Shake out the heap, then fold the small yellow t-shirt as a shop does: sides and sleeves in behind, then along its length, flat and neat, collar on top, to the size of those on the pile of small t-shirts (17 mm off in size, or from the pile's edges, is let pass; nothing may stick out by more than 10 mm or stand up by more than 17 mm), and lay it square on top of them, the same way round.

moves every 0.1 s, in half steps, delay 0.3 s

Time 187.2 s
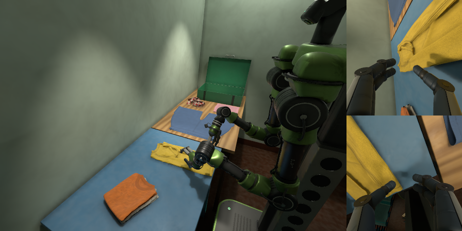C527 R571665470500600500575500566036t500473645i512526646m488526646e662643464 L522657432461544581523590462036t500527646i512474646m488475647e615643361

R515500486500514500500 L542500487477564541500
R513500484500514502500 L546504486475564541500
R513500484499512504500 L550508485473564542500
R512500481499512504500 L556510484473562540500
R510500481499510504500 L558512483473562540500
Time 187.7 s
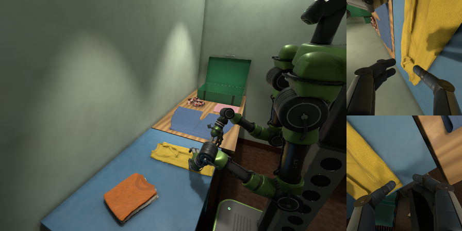C527 R574665467500600499582501558036t500473645i512526646m488526646e667642463 L531657429488549586472582450036t500527646i512474646m488475647e619642360

R509502477499510504500 L558514485470562538500
R507504478497510505500 L556516486469562539500
R507504478497512503500 L551514489467562539500
R505504480497512503500 L547514490467562539500
R503506481499510502500 L541514492465560540500
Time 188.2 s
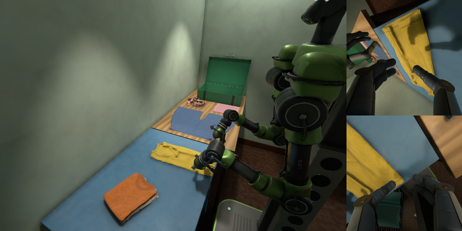C527 R576666463496600499586503550036t500473645i512526646m488526646e673640464 L544660426510566574428556460036t500527646i512474646m488475647e624640356

R502506483499508502500 L537514493465560540500
R502508483500508502500 L536514495462560538500
R500508485500508502500 L534516496460558539500
R500510485499506502500 L532516498458558539500
R501512487498506500500 L531516498458556539500
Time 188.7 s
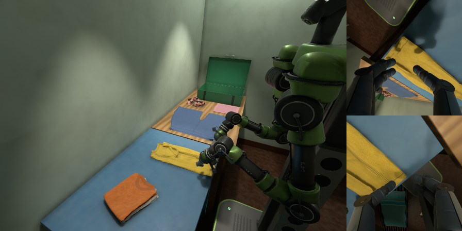C527 R577667459494600498590506543036t500473645i512526646m488526646e678639466 L554664423515587547403522490036t500527646i512474646m488475647e626638348

R501512487498506500500 L529518501458556539500
R499512488500508500500 L525518500460552537500
R500508492 L517514502471536526500
L508506500
hold
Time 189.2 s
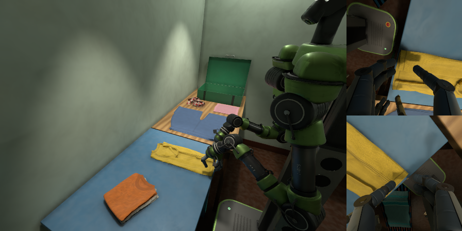C527 R577670456494600497592507538036t500473645i512526646m488526646e679638469 L560668422499599512405495531036t500527646i512474646m488475647e619637338

hold
hold
R499506502 L503508503
R498512507500502500500 L505516505
R496518507498504500500 L506522507
R498518507 L506520507500502500500
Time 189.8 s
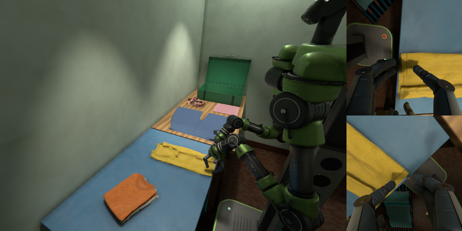C527 R577670455493600498593507537036t500473645i512526646m488526646e680638470 L561670422492600504410491542036t500527646i512474646m488475647e615637336

R499520504500504500500 L505520505
R499518504500504500500 L505520503
R500518502 L502520501
R500518502 L500520500
R500518500 L500518500
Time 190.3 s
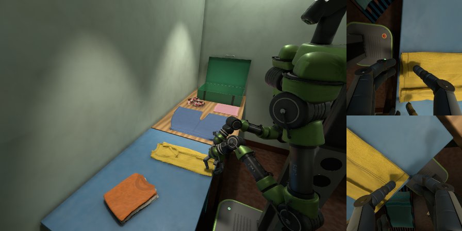C527 R576674456493600497594507535036t500473645i512526646m488526646e680638469 L562674423492600504410491543036t500527646i512474646m488475647e614637335

R500516500 L500516500
R500512500
hold
L502500500
hold
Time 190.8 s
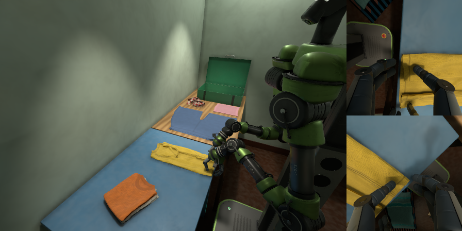C527 R576678457493600497594507533036t500473645i512526646m488526646e681638469 L562678423492600504410491543036t500527646i512474646m488475647e614637334

hold
hold
hold
L500500500
hold
L500500502
L500500502
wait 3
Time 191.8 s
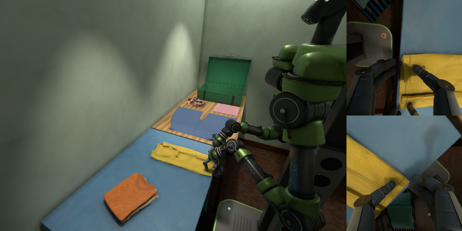C527 R576679457493600497594507533036t500473645i512526646m488526646e681638469 L562679423492600504410491543036t500527646i512474646m488475647e614637334

R502500500 L500502500
R502502500 L500504500
R502504500 L500506500
R500506498 L500506500
R500506498
R500506500 L500506500
R500506500 L500506500
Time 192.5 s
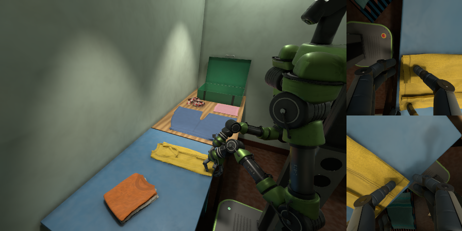C527 R576679457493600497594507533036t500473645i512526646m488526646e681638469 L562680423492600504410491543036t500527646i512474646m488475647e614637335

R500506500 L500506500
hold
L502504500500500498500
Rt500499500
Ri500501501
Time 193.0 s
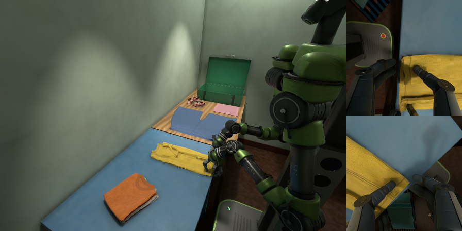C527 R576680456493600497594507533035t500473645i512526646m488526646e681638469 L562681423492600504410491543035t500527645i512474646m488475647e614637334

hold
Rt500503500i500497501m500496500 L500504500t500496500i500504500m500505499
R498504499t500504500i500496500m500495500 L496504501i500505500m500506499
R495504497t500504500 L494504501t500495500m500506500
R491504496t500504500i500495500m500501500 L493504504t500495500i500505500m500505500
R491502496t500504500m500501500 L493504504t500496500i500505500m500504500
R491502496t500504500i500496500 L493504504t500496500i500505500m500505500
R491502496t500504500i500496500m500500501 L490504502t500496501i500501500m500501500
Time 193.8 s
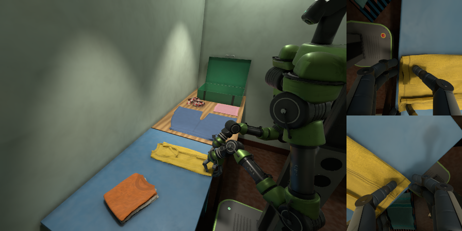C527 R575680456493600497594507533030t500476645i512524646m488522646e681638469 L562681424492600504410491543028t500524645i512478646m488480646e615637335

R491504496t500504500i500496500 L489504505t500496500i500501499
R489504497i500496500 L489504505t500495500
R489504497t500503501i500496500m500499500 L489504505t500495500i500503499
R489504497t500503501i500496501 L489504505i500503499m500504499
Rt500504501i500496501 L489504505t500495500i500503499m500504499
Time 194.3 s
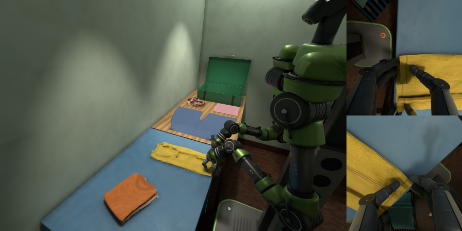C527 R574680455493600497594507533021t500483645i512518646m488524647e679639469 L560680424493600504410492543024t500518645i512477648m488478648e615638337

Rt500504500i500495500 Lt500495500i500503499
Rt500504500i500494499 L494504501t500495500m500504498
R500506502t500505500i500494499 Lt500495500i500504499
R500506502i500494500 L496502501t500495500i500504499m500504499
Rt500505500i500495500 Lt500495500i500504499m500504499
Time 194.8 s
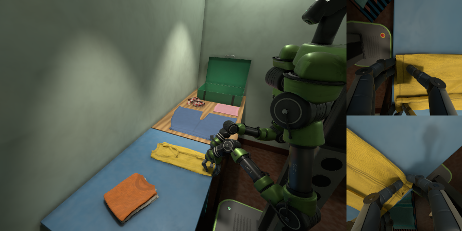C527 R572680455493600497594507533012t500489645i512512647m488524647e677639469 L559680425493600504410492543023t500512645i512472648m488472648e615638339

Rt500499500i500494500 L498504500t500495500i500504499m500504499
Rt500499500i500493499 Lt500495500i500504499
Rt500507497i500493497m500495499 Lt500499499
Rt500517492i500486493m500487496 Lt500490494i500513496m500513496
Rt500526485i500479488m500480493 Lt500481488i500522493m500522493
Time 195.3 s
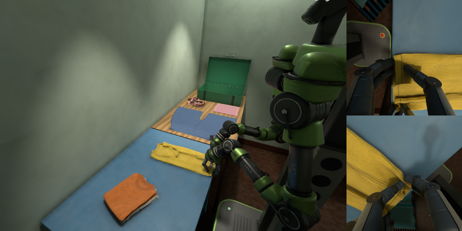C527 R571680455493600497594508533006t500492646i512507648m488524647e677639469 L559680425493600504410492543019t500506646i512470648m488470648e615638339

Rt500527483i500476486m500481492 Lt500476485i500527491m500527491
Rm500488495 Lt500484489
Lt500491494i500523492
Li500523492
hold
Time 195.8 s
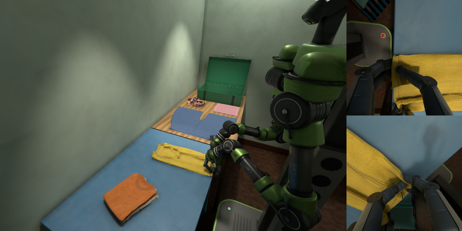C527 R572680455493600497594508533000t500495644i512507648m488510643e677639469 L560681425494600503410493543000t500490637i512474647m488474647e615638338

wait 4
L491500504500500502500
L493500504500500498500
L492500502497500495500
L492500502496500491500
L494500501493500489500
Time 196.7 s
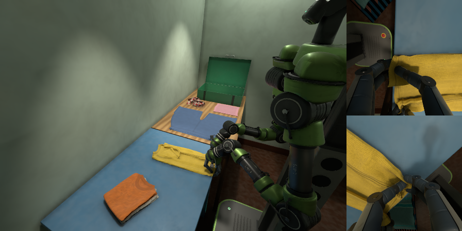C527 R572680455493600497594508533000t500496644i512507647m488510642e677639469 L560681425494600503410493543000t500489637i512475647m488475647e615638338

L494502501493500489500i500523492
L496502501493500489500
L498504500495500489500
L498504500496500491500t500491494
L500506500
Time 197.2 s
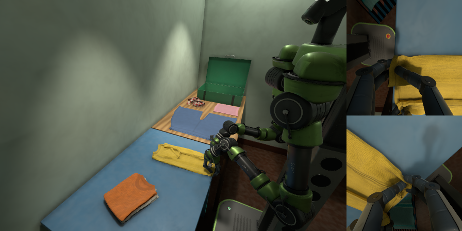C527 R572680455493600497594508533000t500496644i512507647m488510642e677639469 L559681425502600499410502543000t500490637i512476647m488475647e614640343

L500504500
L500502500500500498500
hold
hold
L500504500
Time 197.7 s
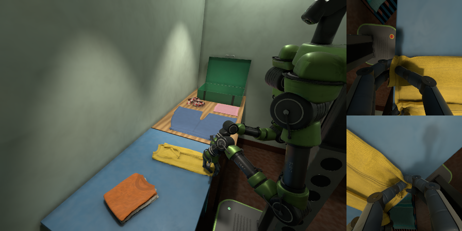C527 R572680455493600497594508533000t500496644i512507647m488510642e677639469 L559682425507600496410508543000t500490637i512476647m488476647e613641346

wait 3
R500496500502502500500 L500494500500500502500
R500490500 L500486500
R500482500501504498500 L500478500501502504500
R500480500 L500476500501502504500t500490494
R498478499500504498500 L500474498501500506500m500522492
R498478499 L500474498
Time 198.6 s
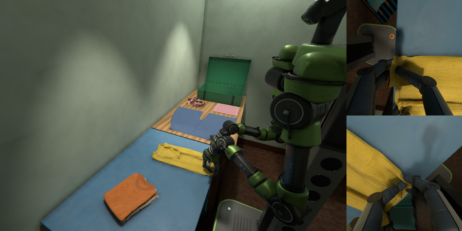C527 R571680455493600498594507533000t500496644i512507647m488510642e677639469 L559681425507600496410508543000t500491637i512477647m488477647e613641346

R498478499502504500500 L500474500503500503500
R500478500 L500478500t500489493i500521492
L500484500500500502500
L500492500500500502500
R502498500500500498500
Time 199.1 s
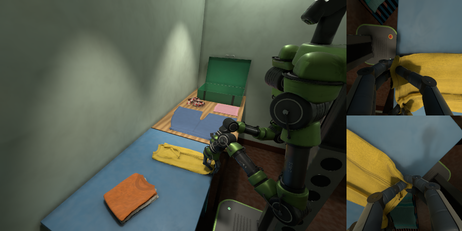C527 R571675455494600498595506530000t500496644i512507647m488510642e675640470 L559675425504600498410505543000t500491638i512478646m488477647e613641346

hold
hold
R500500500
hold
hold
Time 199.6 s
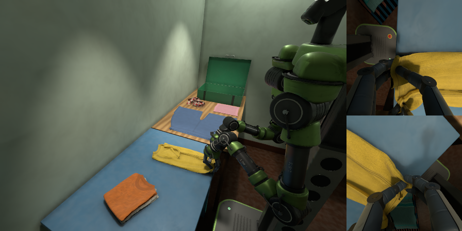C527 R571673455495600499595505530000t500496644i512507647m488510642e674640470 L559673425503600498410503543000t500491638i512478646m488477647e613641346

hold
R494482501500500498500 L494482501
R486464503501498496500 L486464503500498500500
R477450506500498492500 L479450507500496500500
R471448507500498492500 L473448509
R468448510500498492500 L469450510500496500500
R466448511500498492500 L466450511500496500500
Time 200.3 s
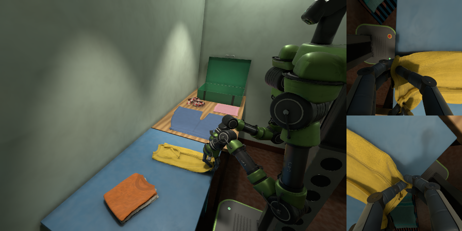C527 R570670455497600499595504530000t500496644i512507647m488510642e671641469 L557670425503600499410503543000t500491638i512478646m488477647e612641347

R462448514500500492500 L462448514498498499500
R458446515500502494500 L459446517
R453446518499504496500 L452446520497500497500
R447446519499504496500 L446448522
R444452522499504496500 L440450523499500496500
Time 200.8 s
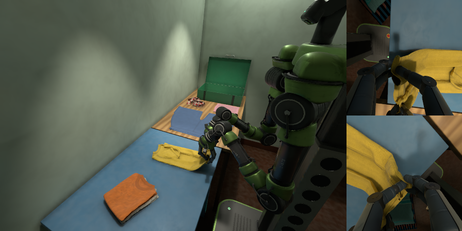C527 R562658458503600498595498531000t500496644i512507647m488510642e654644467 L550658428504600498409504540000t500491638i512478646m488477647e607643358

R440456525499504496500 L438454524
R437462526499504496500 L434462525499500496500
R433466527499506496500 L431466528
R429470528500508498500 L425472531498500499500
R425474529500508498500 L421474532498500499500
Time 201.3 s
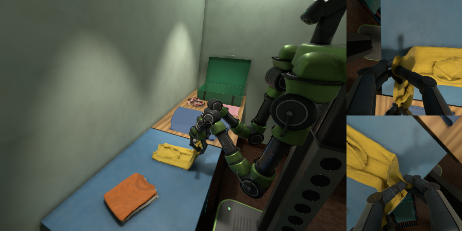C527 R550648463506600497596495528000t500496644i512507647m488510642e634643467 L537648433506600497409507540000t500491638i512478646m488477647e595643374

R423480530500508498500 L418480533497500497500
R423486530500508498500 L418484533
R423494532500508498500 L418494533500500498500
R423502532500508498500 L418502533500500498500
R423512530500506498500 L417514531
